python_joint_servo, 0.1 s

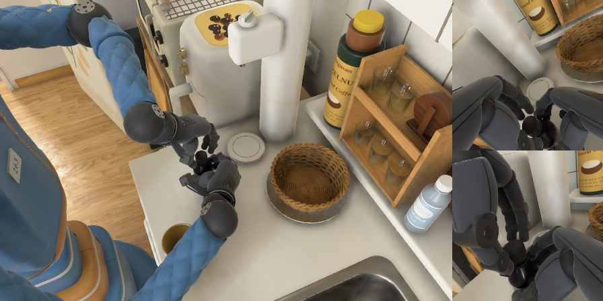R joints 29 31 -26 98 81 -61 16, 496 -103 930, -31 72 -63, 92 40 0, 40, tips 17 17 123, 26 73 125, 6 74 124, -14 43 56. L joints 92 -11 -95 78 -123 103 -62, 493 -100 991, 0 0 -100, -86 -51 0, 37, tips 17 -20 123, 26 -73 124, 6 -74 124, -13 -41 66. Torso joints 382. Camera 378 -612 1673, 20 58 -79, 92 -38 -5
right.servo_j([0.508, 0.545, -0.450, 1.702, 1.407, -1.067, 0.287])
right.gripper.move(0.040)
right.move_thumb(0.017, 0.017, 0.123)
right.move_index(0.026, 0.073, 0.125)
right.move_middle(0.006, 0.074, 0.124)
right.move_ring(-0.014, 0.043, 0.056)
left.servo_j([1.613, -0.196, -1.661, 1.363, -2.149, 1.802, -1.087])
left.gripper.move(0.037)
left.move_thumb(0.017, -0.020, 0.123)
left.move_index(0.026, -0.073, 0.124)
left.move_middle(0.006, -0.074, 0.124)
left.move_ring(-0.013, -0.041, 0.066)
torso.move(0.382)

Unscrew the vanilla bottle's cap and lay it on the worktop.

right.servo_j([0.507, 0.544, -0.451, 1.701, 1.405, -1.066, 0.285])
right.gripper.move(0.025)
right.move_thumb(0.019, 0.049, 0.114)
right.move_index(0.025, 0.058, 0.121)
right.move_middle(0.006, 0.059, 0.119)
right.move_ring(-0.013, 0.043, 0.056)
left.servo_j([1.609, -0.076, -1.654, 1.533, -2.232, 1.642, -1.340])
left.move_index(0.025, -0.073, 0.124)
